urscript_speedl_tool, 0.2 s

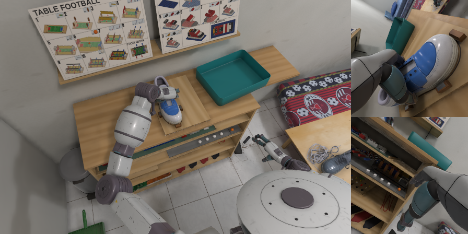R 511 1223 559, -23 86 45, -39 -50 77, 119, tips 21 -14 152, 30 130 154, 6 130 154. L -57 987 764, -18 88 44, -93 -1 -37, 78, tips 19 -11 153, 30 -110 154, 7 -108 155. Base. Camera 1826, 0 84 54, 100 0 0

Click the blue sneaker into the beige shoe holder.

speedl(in_tool([0.000, 0.000, 0.000, 0.00, 0.00, 0.00]), a=5) # right
rq_move(0) # right
set_thumb([0.000, 0.000, 0.000]) # right
set_index([0.000, 0.000, 0.000]) # right
set_middle([0.000, 0.000, 0.000]) # right
speedl(in_tool([-0.001, -0.003, 0.005, 0.00, 0.00, 0.00]), a=5) # left
rq_move(50) # left
set_thumb([0.008, 0.043, 0.000]) # left
set_index([-0.005, -0.041, 0.000]) # left
set_middle([-0.005, -0.041, 0.000]) # left
set_base([0.000, 0.000, 0.00])
